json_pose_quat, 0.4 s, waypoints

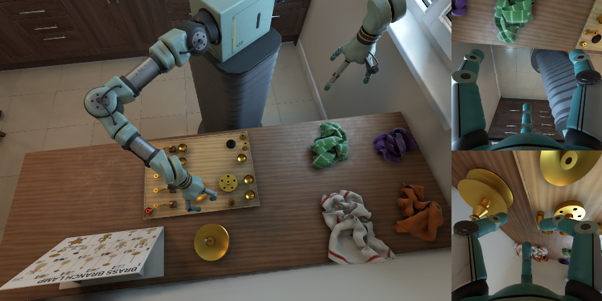R 436 -520 143, 44 14 -89, -20 98 5, 54, tips 0 -44 145, 27 16 134, -27 16 134. L 471 113 397, 0 0 -100, 0 -100 0, 142, tips 0 82 147, 71 -41 147, -71 -41 147. Base. Camera 623 -553 1010, -31 25 -92, 66 75 -2
{"right": {"position": [0.436, -0.520, 0.143], "rotation": [0.230, -0.092, 0.968, 0.048], "gripper": 0.054, "thumb": [0.000, -0.044, 0.145], "index": [0.027, 0.016, 0.134], "middle": [-0.027, 0.016, 0.134]}, "left": {"position": [0.471, 0.113, 0.397], "rotation": [0.001, -1.000, -0.001, 0.001], "gripper": 0.142, "thumb": [0.000, 0.082, 0.147], "index": [0.071, -0.041, 0.147], "middle": [-0.071, -0.041, 0.147]}, "base": [0.000, 0.000, 0.000]}

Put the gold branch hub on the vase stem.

{"right": {"position": [0.417, -0.455, 0.132], "rotation": [0.205, -0.271, 0.940, 0.011], "gripper": 0.034, "thumb": [0.000, -0.029, 0.137], "index": [0.018, 0.011, 0.130], "middle": [-0.018, 0.011, 0.129]}, "left": {"position": [0.471, 0.113, 0.396], "rotation": [0.000, -1.000, -0.001, 0.000]}}
